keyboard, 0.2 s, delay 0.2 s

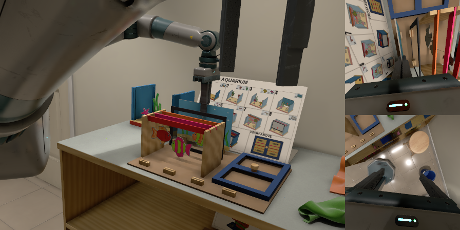R 113 39 406, 0 100 -1, 34 -1 -94, 128. L 133 270 1063, 0 100 0, -56 0 -83, 2. Base. Camera 423, 1 26 96, 100 -5 0

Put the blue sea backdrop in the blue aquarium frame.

L> a4 r53 w11 x2
